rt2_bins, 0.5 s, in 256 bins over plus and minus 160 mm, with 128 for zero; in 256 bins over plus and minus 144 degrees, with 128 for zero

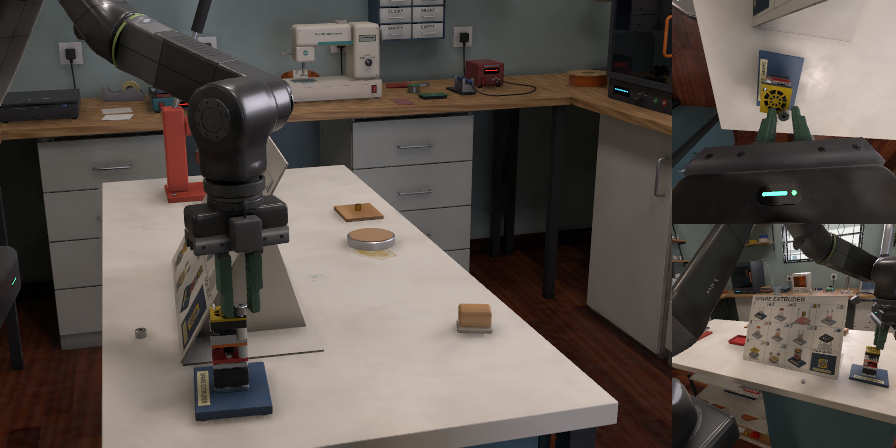R 534 -437 127, 0 0 -100, 97 26 0, 21. Base. Camera 504 -1413 519, 14 95 -29, 99 -15 -2

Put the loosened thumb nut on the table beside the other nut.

0 128 128 128 128 128 71 206 128 128 128
